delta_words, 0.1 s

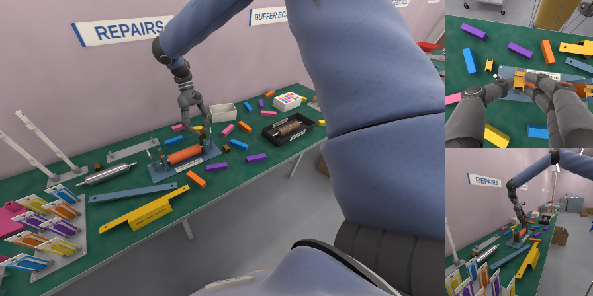R -100 475 586, 26 87 -42, -82 -3 -58, 16, tips 0 -19 176, 15 20 178, -15 18 178. Base. Camera 1370, 0 71 71, 100 0 0

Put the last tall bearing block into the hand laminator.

R up 1 close 14t500515493i500488496m500486495 B500500500
